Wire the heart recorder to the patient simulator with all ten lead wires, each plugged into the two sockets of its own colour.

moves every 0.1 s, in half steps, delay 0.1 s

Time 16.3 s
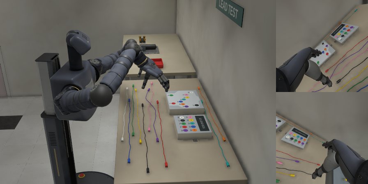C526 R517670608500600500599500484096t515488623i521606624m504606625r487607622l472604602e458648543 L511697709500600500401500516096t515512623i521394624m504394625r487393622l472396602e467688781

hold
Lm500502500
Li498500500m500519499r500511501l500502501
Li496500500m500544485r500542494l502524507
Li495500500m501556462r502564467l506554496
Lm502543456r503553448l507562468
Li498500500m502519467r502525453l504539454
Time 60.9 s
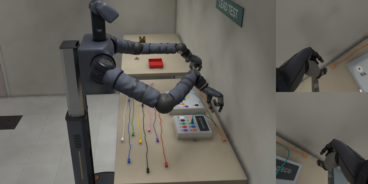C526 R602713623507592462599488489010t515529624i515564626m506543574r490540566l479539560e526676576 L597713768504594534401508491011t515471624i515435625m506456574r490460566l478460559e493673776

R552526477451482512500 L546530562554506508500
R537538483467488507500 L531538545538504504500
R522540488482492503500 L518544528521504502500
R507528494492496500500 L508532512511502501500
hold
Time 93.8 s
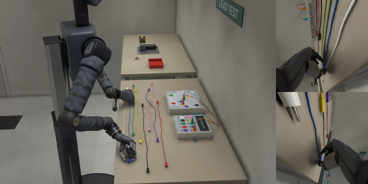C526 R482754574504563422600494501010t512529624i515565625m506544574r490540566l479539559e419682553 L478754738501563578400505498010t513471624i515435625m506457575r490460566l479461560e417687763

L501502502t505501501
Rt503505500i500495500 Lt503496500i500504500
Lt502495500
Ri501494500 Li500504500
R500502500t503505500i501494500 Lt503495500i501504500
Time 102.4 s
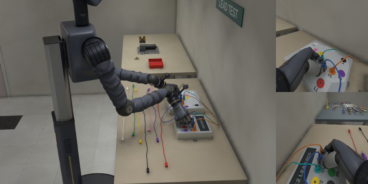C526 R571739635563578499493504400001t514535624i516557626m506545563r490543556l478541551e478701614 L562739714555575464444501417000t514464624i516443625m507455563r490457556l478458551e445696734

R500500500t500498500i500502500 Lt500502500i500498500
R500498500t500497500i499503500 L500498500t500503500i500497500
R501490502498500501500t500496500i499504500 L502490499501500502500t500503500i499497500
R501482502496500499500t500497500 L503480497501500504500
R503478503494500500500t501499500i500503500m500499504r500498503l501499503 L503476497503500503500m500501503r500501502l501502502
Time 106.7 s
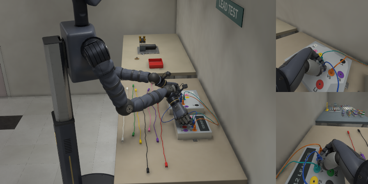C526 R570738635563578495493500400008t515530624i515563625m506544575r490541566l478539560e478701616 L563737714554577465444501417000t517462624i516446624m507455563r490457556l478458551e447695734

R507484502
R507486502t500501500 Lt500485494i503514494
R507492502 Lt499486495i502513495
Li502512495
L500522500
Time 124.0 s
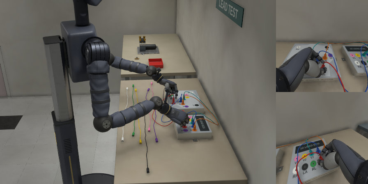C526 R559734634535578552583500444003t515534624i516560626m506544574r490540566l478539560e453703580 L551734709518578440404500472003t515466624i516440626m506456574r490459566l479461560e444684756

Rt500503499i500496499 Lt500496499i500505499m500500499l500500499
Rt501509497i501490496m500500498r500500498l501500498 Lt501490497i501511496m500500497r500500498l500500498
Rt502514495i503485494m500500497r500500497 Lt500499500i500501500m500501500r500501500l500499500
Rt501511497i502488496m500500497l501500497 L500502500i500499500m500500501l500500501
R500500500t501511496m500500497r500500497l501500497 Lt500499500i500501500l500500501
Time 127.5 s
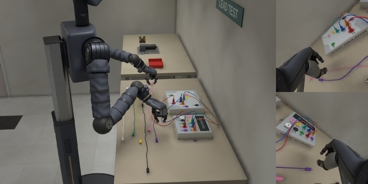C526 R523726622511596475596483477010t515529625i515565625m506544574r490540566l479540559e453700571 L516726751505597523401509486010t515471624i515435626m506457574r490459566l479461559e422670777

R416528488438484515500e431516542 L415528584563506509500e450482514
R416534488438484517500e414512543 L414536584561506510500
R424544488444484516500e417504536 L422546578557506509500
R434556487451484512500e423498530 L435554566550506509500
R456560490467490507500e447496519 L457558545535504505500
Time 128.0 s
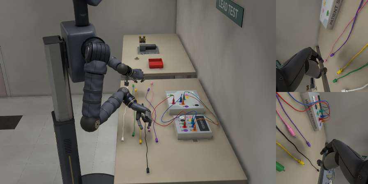C526 R502735617506571430600491500010t515529625i515565625m506544574r490540566l479540559e437702580 L494735774501571570400506495010t515471624i515435626m506457574r490459566l479461559e409666781

R476556494485496504500 L476554525515502502500
R491538496 L491538511504500501500
L497516503
hold
R500500500
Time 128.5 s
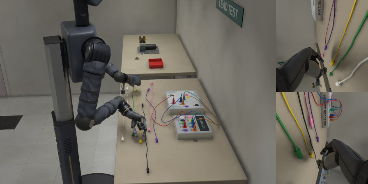C526 R497744615507563423600494504010t515529625i515565625m506544574r490540566l479540559e430702582 L489744780501563578400505497010t515471624i515435626m506457574r490459566l479461559e407670778

L500500500
R500514500 L502512499
R502530499 L502530499500498500500
R502536499 L502536499
R500534500 L502534499
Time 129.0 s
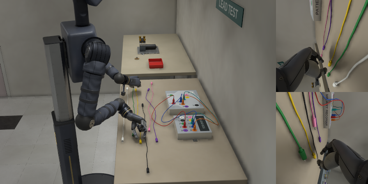C526 R497748615507563423600494504010t515529625i515565625m506544574r490540566l479540559e430702583 L489748780501563578400505497010t515471624i515435626m506457574r490459566l479461559e408672777

R501528502 L500528500
R501522502 L499522498
R500514500 L500514500
hold
Rt502499500
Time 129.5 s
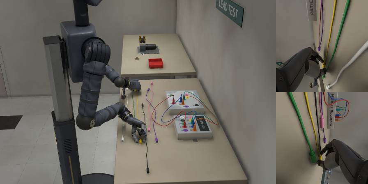C526 R497754616507563423600494504009t513530624i515565625m506544574r490540566l479540559e431702584 L489754780501563578400505497010t513471624i515435626m506457574r490459566l479461559e409675775

R500502500t503499500
Lt504500501
Rt504499500
Rt504501500i500499500 Lt504499501i500502500
Rt503504500i500496500 Lt503494500i501506500
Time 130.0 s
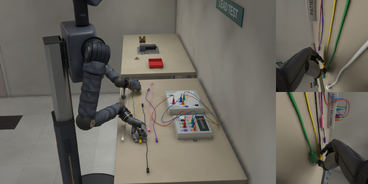C526 R497754615507563423600494504010t513529624i515565625m506544574r490540566l479540559e431702584 L489754780500563578400505497010t513471625i515435626m506457574r490459566l479461559e409675775

Rt502504500
Rt502504500i500495500 Lt502493500i500506500
Rt502505500i500495500 Lt503494499i500504499
Lt503490497i501508497m500500498r500500498l500499498
Rt502504500 Lt504485496i502512496m500500497r500500497l501500497
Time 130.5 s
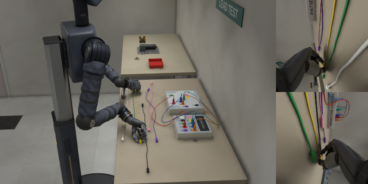C526 R497754616507563423600494504003t513533624i515560626m506544574r490540566l479540559e431702584 L489754780500563578400505496002t512467625i516442626m506457574r490459566l479461559e409675775

Rt502503499i501494498r500500499 Lm500500497l501499497
Rt503507498i502490497m500500498r500500497l500500498 L500502500m500500497r500500497l501499497
Rt503510497i502487496m500500497 Lt504487496m500500497r500500497
Rt503511497i502489496m500500497r500500497l501500497 Lt504488496m500500497l500500498
Ri502489496m500500497r500500497 Lt504489497i502509497m500500497r500500497l500500498
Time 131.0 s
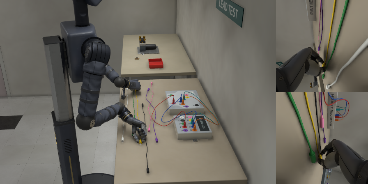C526 R497754615507563423600494504001t513535624i516558626m507544572r490540564l479540558e431702584 L489754780501562578400505496000t512465625i516443625m507456570r490459561l479460555e409675775

Rm500500497l501500498 Lm500500497l500500498
Rm500500497r500500497l500500498 Lm500500497r500499497l500499498
Li501509497m500500497l500499498
R504488505m500500497r500500497l500500498 L505488495498500501500m500500497r500499498
R507468510502500501500 L511468487496500501500m500499498r500499498l500499499
R520446519516502500500t501509498i501492498m500500497r500501497l500501498 L525446477483498499500
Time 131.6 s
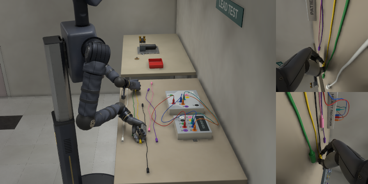C526 R498752616507563423600494504001t514535624i516557625m507544567r490540559l479540554e431702585 L490752779500563578400505496001t513465625i516443625m507456564r490458557l478459551e409674775

R534434526535504499500t500506498i500496499m500500497 L540434466465498495500
R548432530551504498500t500505499m500500499r500502500e512500490 L555432458450496493500e514460527
R559434531560504498500m500500501l500500501e518500491 L563434451440496494500t502490497i501508497r499499500
R565438534562504497500e522502498 L571438449436496493500
R566444536563506497500m500500502r500500501e534504495 L573442449436496493500
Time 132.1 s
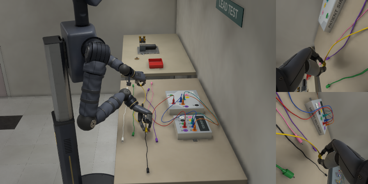C526 R507738624505586449600493498002t514534624i516558626m507544565r490541558l478541552e433702583 L501738769501585552401507492001t514465625i516443625m507455564r490458556l478458551e411667780

R567448537563506497500e538506494 L574448446436496493500t502489497i502510497
R570452536563504497500e540504493 L578452445436496493500t502487496i502512496
R573456538564504499500e540502495 L579456443436496493500m500500499
R575460539564506499500t501507498i501494498e538504502 L583458439435494491500i501511496
R578464542563506497500i501493498 L586464436438494492500
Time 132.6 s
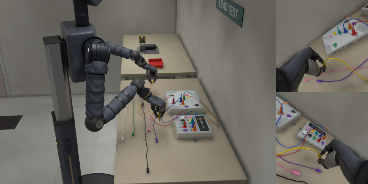C526 R528723637507599510599494489002t514534625i516558626m507544566r490541559l478541553e445704583 L524723750507599490402505484001t513465625i516443625m507455563r490457556l478458551e424664781

R581466546563506497500t501509497i501492497m500500499r499501499l501500499 L590468435438496492500t503488497i502510497
R579472546558504498500t501510497i502491497m500501498r499501498l500501498 L588472436444496493500
R574480544548504499500t501511496i502489496m500500497e542502517 L582478438453496495500t503489497
R560488537533502499500m500501498r500501498e548498499 L570484445465498495500t502491497i501508497
R546494531520502498500m500500498e545496498 L554490456481498497500t501493498i500506498m500500501
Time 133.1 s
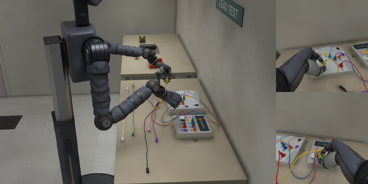C526 R548715649510583554598499483001t514535624i516558625m507545565r490542557l478541552e454705587 L545715733513583446402501478001t514465625i516442626m507455563r490457556l478458551e438669774

R526498520 L530496473491498498500t501494498i500505498m500500502r500501501l501501501
R510498507t501509498i501492498 L509498489m500501503r500501503l501501502
Rt501505499i501495499 Lt501492498i501508498
Rm500500502r500499501l501500501 Lt502490497i502510497m500500501r500500501
R498502501502500499500m500500503r500499502l501499502 Lt502487496i502512496m500499499r500499499l500499499
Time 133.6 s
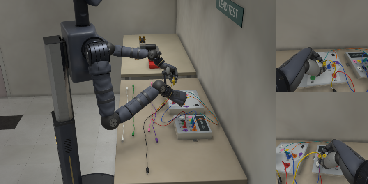C526 R554714654511578562598500482002t514535624i516558626m507545563r490543556l478542551e461704587 L553714726515578439403500477001t514465625i516442626m507456566r490458559l479459553e444671770

Ri500495498 Lt502489497i502510497m500499498r500499498
R499500498500500500500m500500502r500500502 Lt502490497i501509497r500499498
L500500500l500500499
Lt502491497i501508497
Lt502492498i501507498
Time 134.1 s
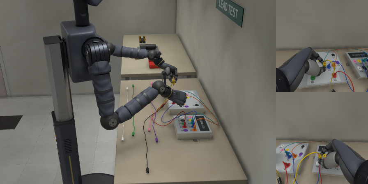C526 R554714654511578562598500482002t514535624i516558626m507545566r490542559l479541553e460704587 L553714726515578439403500477001t514465625i516443626m507455564r490457557l478458552e444671770

Lm500500501r500500501l501500501
R504500499500508500500e499500504 L506498500t502489497i502509497
R511500495500520500500e497502513 L515498502500496500500m499500500r500500499l501500500
R515500494500534500500e499504519 L524500504500494500500t501491497i501508497m500500499r500500499
R517500493500548500500e503504524 L526502505500492500500t501492498
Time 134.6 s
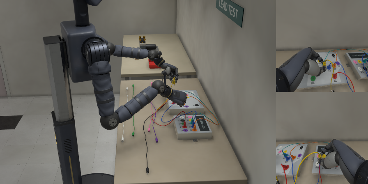C526 R556714653518578561596500472002t514535624i516558625m507545566r490542559l479541553e460705589 L555714726516578439403500476001t514465625i517443626m506455564r490457557l479459552e446671768

R517500495502558499500t501506498e508504529 L526500505499490498500t501491498m500501500
R515502496502562499500e516502535 L526498503499490498500t502489497i502510497
R512504499501564498500e528500540 L524500506500488500500t502487496i502511496m499500500
R512506499499564498500t501507498i501493498e540496541 L524502504499488498500t502488496i502510497m500499499
R512506499500564500500t501508498i501492498m500500499r500500499l500500499e552492544 L522504504499488498500t502490497i501509497
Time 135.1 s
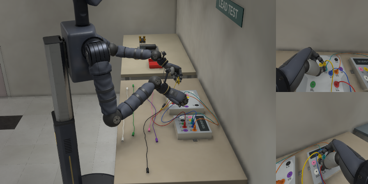C526 R561714652544577546572500431002t514535624i516558626m507545566r490542559l479541553e464705596 L561714727521577440405501468001t514465625i516443625m506456564r490457557l479459551e450671766

R512508499502564499500t501509497i502491497m500500498r500501498l500501499e560486545 L521504502500488500500t502491497i501508497
R512510499502564499500t501510497i502490497m500500497l500501498e555484557 L519504501500488500500i501508498
R512514499502566499500t502511496i502489496r500501498e539484579 L518506503499488498500t502492498m500501501
R511518503502564499500e531480589 L517508501499488498500t502489497i501510497
R510524506502564499500t502510497i501490497e544470577 L515508502499488498500
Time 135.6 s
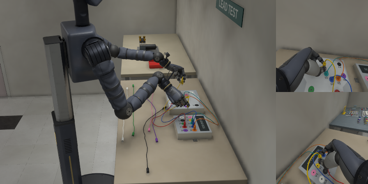C526 R565717650564576514520501402001t513535624i516558626m507545564r490543557l478542552e477702611 L567715728528577442409502458001t514465625i516442626m506455563r490457557l479459551e453673762

R511536501500556500500t501509498i501492498r500500499e556466551 L515510502500488500500t502492497i501508497
R512552499500542500500t501508498i501493498e550468530 L515512502500488500500t501493498i501506498r500500501l500500501
R509560495500524500500t501509497i501491497e535478515 L515514500499488498500t501494499i501505499m500500502r500501502l500501502
R503556497502510501500t502510497i502490497e521488500 L515518500499488498500t501492498i501506498m500500503r500501503
R499544498t502511496i502489496e511494495 L513526501500488500500t501489497i501510497m500500501r500500501
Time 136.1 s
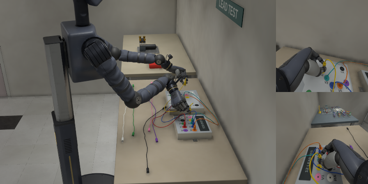C526 R568728649564575485476501403001t513535624i516558626m507545563r490543556l478542551e489694624 L572718729535576445415502448002t514465625i516442626m507456564r490458558l478459552e455676757

R499532498t503511497i502488496e504498499 L513532501500490500500t501492497i501508497r500500499l500499500
R503520503t502507498i500491497e505496505 L511540501501494498500t501493498i501506498r500500499
R508508512t502504499i500494498m500500501r500500501e511492511 L509544502501496498500t501495498i501505498m500500501l501500500
R512500520m499500502r500499502l501499501e517486516 L507544502500496500500t502493498i501506498r500500501l501501501
R510500522l501499502e519484517 L504540501t502490497i501510497
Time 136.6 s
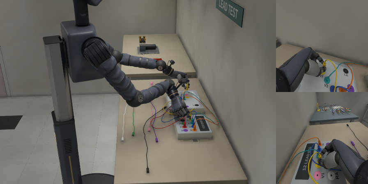C526 R569736650564576485475502403001t514534624i516558626m507544563r490543556l478542551e491693624 L575727729540576448419503442001t514465625i516442626m507456566r490458558l478459553e457679751

R509500516m500500502r500499502e516486512 L502534499t502488497i502512496m500500498r500499499l500500499
Re512492505 L500526500t502487497m500500497r500499498
R501502502500500500500 L500518500t502487496l500499498
R499504498e509496495 L500512500t501488496m500499498r500499498
R500506500e509496495 L499510498t501491497i501509497l500499499
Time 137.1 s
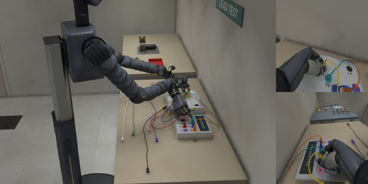C526 R570736653564576485476502403002t515534624i516557626m507544566r490542559l479540553e495689627 L576736729540576449419503441000t514465625i516443626m507456564r490457557l478459552e459680747

R499508498 L500510500t501492498i501507498r499500499
R500506500 L500508500t502493498m500501501r500501501
Lm500501502l501501501
Lt501493498i500507498r500501502
Li500506498m500500502l501501502
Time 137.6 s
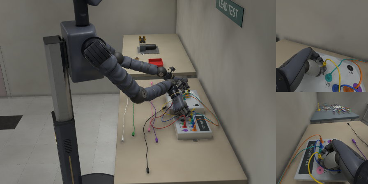C526 R570737653564576485476502403002t515534624i516557625m507544566r490542559l479540553e495689626 L576738729540576449419503441001t514465625i517442626m507456565r490458557l478459552e460680746

R500502500 Lt501494499r500500502
Lm500500502
Rt501508498i501492498 Lt501491498i502510497r500500501l500500501
R499504502r500500499 L498506501t502484495i503515495
R499506502m500500499r499501499l500501499e506496500 L498508501t502481493i503518493m500500498r500500498l500499499
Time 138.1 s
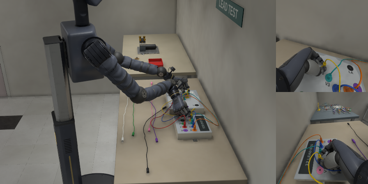C526 R570738653564576485476502403002t515534624i516557626m507544566r490542559l479540553e495689626 L576738729540576449419503441001t514465625i516443626m507456567r490458559l479460554e460680746

R501508502t501510498i502491497m500500498r499501498 L498508501m500500497l500499498
R502510499t501512497i502489496 L499510502t502481493i503518492r500499497
R500510500t501514496i502487495m500500498r500501498l500500499 L501512502m500499498l500500498
R500508500t501515495i502485495e505498496 L500512500
Rt501517494i502484494
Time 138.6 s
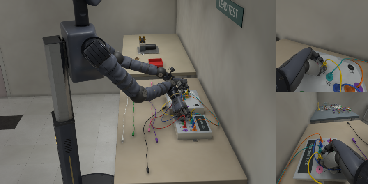C526 R570739653564575485476502403001t515534625i516557626m507544564r490543557l478541552e496689627 L575739730540576449419503441000t515464625i519444626m507455564r490457557l478459552e460680746

Rt501519493i503482493
Rl500501499
hold
R502504499t501517494i503483493l501500500 Lt501490497i499511496
R500502500t500509497i501492496m499500504r500498503l501498503 L502500499t500499500i500501500
R500500500t500500499i500502499m499499504r500498507l501497505 Lt500501500i500499500
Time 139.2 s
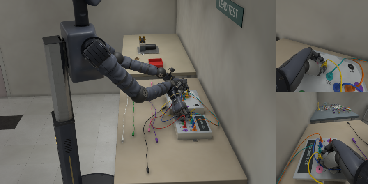C526 R570739653564575485476502403001t515535624i516557626m507544563r490543556l478542551e497688626 L575739730540576449419503441001t515464625i520443626m507455564r490457556l478459551e460681746

Rt499496500i499506500m500499506r500498508l501498507 L500500500t500503500i501498500
R500494500t499496500i499506500r500499506 L499494498t500503500i500497500
R502486499499500502500t499496500i499505500r500499503l500500503 L501484498501500502500t500504500i500496500
R504480499499500504500t500498500i500502500m500500502r500500502l500500502 L503478497501500504500
R506478500499500504500m500500502r500500501 L505474496502500506500i498498500m500501503r500502502l501501502
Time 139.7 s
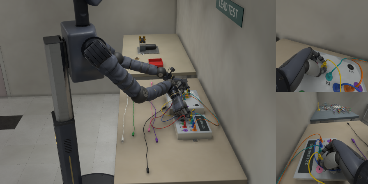C526 R570738653563576485476501403007t515531624i515563625m507543570r490540565l479539558e497688626 L575738730540576449419502441006t514468625i520439626m507455564r490457556l478459551e459681746

R504482501499500504500r500500501 L503480497i497499500m500502507r500501504l501502505
R502490501m499500502 Lm500502508l500501504
Rm499500502 Li497500499m499501507r500501507l500501503
Ri500499500m500500502 Ll500500502
Rm500500502 Lt500499500
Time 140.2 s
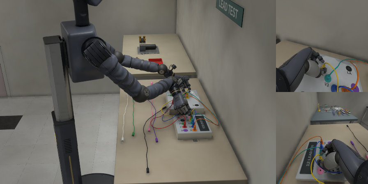C526 R571734654561578485476500403008t515530624i515564625m506543573r490540566l479539560e498687626 L576734729538578449419500441008t514470625i517437626m507457572r490459561l478460555e460680747

Rt500504500i500495500 L501500498t500493499i499504500m500499501r500500502l501500504
L501500496
R498500499t500504500i500495500 Li500504500
Rt500504500i500496500 L499500496t500499500
Rt500501499i500498499 Lt501494498i501506498m500500499r500500499l500500499
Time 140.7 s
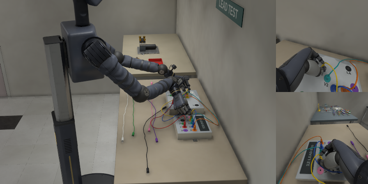C526 R571734654561578485476500403002t515534624i516559625m506543574r490540566l479539560e498687626 L576734729538578449419500441000t515464624i516441625m506456574r490460566l479461560e460680747

Rt501507498i502492497m500500498r500500498l500500499 Lt501500500i500502500m500500501r499500500l500501500
Rt500501500i500498500m500501500r500499500l501500500 Lt501494498i501507498m500500499r500500499l500500499
R500502500t501507498i501493498m500500498r500500499l500500499 Lt501489496i502512495m500500497r500500497l500500497
Rt501513496i502487495m500500497r500500497l501500497 L499504502t501486495i502514494l501500497
R502506499t502517494i503483493 L499506504i502513495m500500497r500500497l501500497
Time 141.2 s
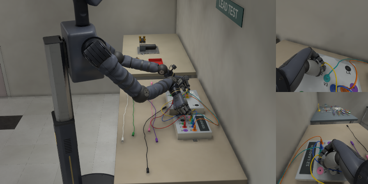C526 R571734653561578485476500403000t515537624i516555625m506544574r490540565l479539559e498687626 L576734728538578449419500441000t515462623i516445624m506456573r490460565l479461558e460680747

R502510499m500500497r500500497 L501508504m500500497r500500497l501499498
R502514499i503485494m500500497r500500497l501500498 L501514504t502485494i503514494m500500497l500500498
R500520500t501510496i502490496m500500497l500500498 L501520502501500502500m500500497r500500497l500500498
R502524499t499505499i500496499m500500497r500500497l500500498 L501524502m500500497r500500497l500500498
R502528499r500501498l500501499 L501526502m500500497l500499498
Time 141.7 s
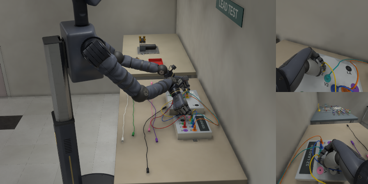C526 R570735653562577485476500403000t517539623i518553625m506544568r490540561l479539555e498687626 L576735729538577449419501441000t516460623i518446624m506456568r490460560l479461554e461680746

R504526499r500502499 L501528502
R504522499l500501500 L499528504m500500497r499499498l500499498
Ri501495498
Rm500501499l500501499 L501526504
Rt498503499i500497499 Lm500499499r500498499l500499499
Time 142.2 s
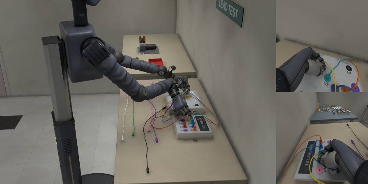C526 R570737653562577485476501403000t517538624i517553625m506544567r490542559l479540554e498687627 L576736729539577449419502441000t518459622i519446624m506456564r490459557l479459552e461680746

Rm500500501l501500500
Rt498504499m500500501l500500501 L499522502
Ri500496499 L499516504
Ri501495499m500500499l500500499 L499510504
L499508504
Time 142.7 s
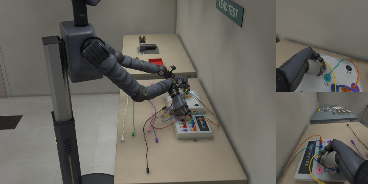C526 R570737653562577485476500403000t517538624i516554625m506544567r490542559l478541554e498687627 L576736729538577449419501441000t518459622i519446624m506455563r490457556l478458551e461680746

Ri500496499 L499512504
R506522498t498503499i500497499l500500501 L500518506
Rt498502499i500498499m500500501r500500501 L500522506
Rt498501500i500499500m500500502r500499502l500499502 L498528507
Rm500499503l501499502 L498532509
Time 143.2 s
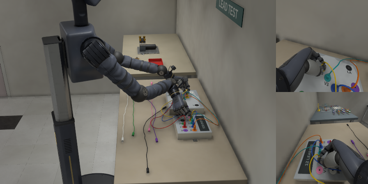C526 R570737653562577485476500403000t517538624i517553625m506544566r490542559l478541554e498687627 L576736729539577449419501441000t517459622i519446624m506455563r490457556l478458551e461680746

Rt498504499i500497499
R506522500m500500501
Rt498503499i500498499
Ri500499500 L497530505
Ri500498500
Rt498504499i500496499
Ri500497499m500500499l500500499
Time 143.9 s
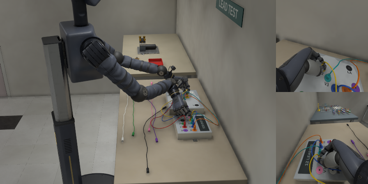C526 R570737653562577485476500403000t517537624i517553625m506544569r490541561l479540555e498687627 L576736729539577449419502441000t518459622i519446624m506455563r490457556l478458551e461680746

Rt498503499i500498499
Rt498502500i500499500m500500501l500501500 L498526507
Rr500500501l500500501 L498516507
Rt498503499i500498499 L497510505
Rt498502499i500498499 L500510506
L500512506
Rt498503500i500497500 L498518507
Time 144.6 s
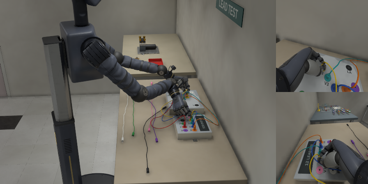C526 R570737653562577484475500403000t517538624i517554625m506544570r490541562l479540556e498688627 L576736729538577449419501441000t517459622i519446624m506455563r490457556l478458551e460680746

Rt498507498i501494498m500500499r499500499 L498524509
Rl500500499 L498530509
Ri501494498m500500498r500501498 L498534509
Rt498506498m500500497r500501498l501501498
Rt498505499i500495499r500501498
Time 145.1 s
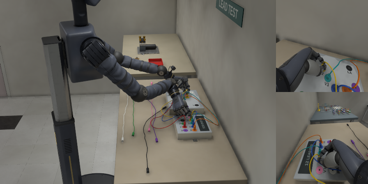C526 R570737653562577485476501403000t517538624i517553625m506544568r490541561l478540555e498687627 L576736729539576449419502441000t518460623i519446624m506455563r490457556l478458551e461680746

Rt498504499i500496499
Rt498503499i500497499
Rt498503499i500498499m500500501r500500501l500500501
Rt498502500i500499500m500500502
Rm500500503r500499502l500499502
Rt498502500i500499500m500500503r500499502
Rr500499502l500499502 L497526505t499488496i500513495m500500501l500500501
Rm500500502r500500502 L501510502t498496499i499506498m500501504r500501504
Rl501500502 L502500501t497506501i498496500m500501508r500502508l501502505e498496509
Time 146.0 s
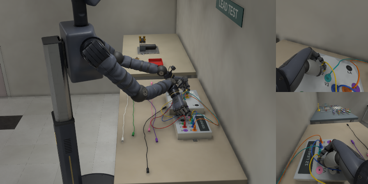C526 R570737653562577485476501403000t517537625i517553625m506544570r490541562l478540556e498687627 L576736729539577449419502441000t518459623i519446624m506455563r490457556l478458551e461680746

Ri500499500m500500502 L502502501t498510502i498492501m500502509r500501506l501502507
Rr500500501 L502502501t498510501i498492501m500501506r500501503
Rt498501500 L504498501t499506501i498493501m500501504r500500502l500501504
L506498500i499498500m500500502r500500502l500500502
L506500500r500500502
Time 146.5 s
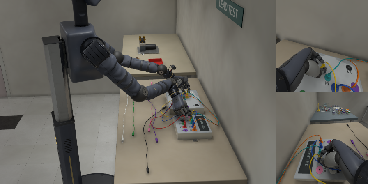C526 R570737653562577484475500403000t517538625i517554625m506544572r490541564l479539558e498687627 L575735729538578450419501441008t515470624i515436625m506457573r490459564l479461559e460679747

Lt500499500i500501500r500500502
hold
hold
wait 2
L508508500
L510510499
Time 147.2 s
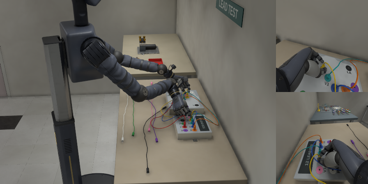C526 R570737653562577484475500403000t517538625i517554625m506544572r490541564l479539558e498687627 L575734729538578449419501441007t515469624i515437625m506457574r490459566l478461559e460679747

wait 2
Lt500499500i500501500
Lt500495500i500505500
L504506501
Lt500495500i500505500
Lt501496499i501505499
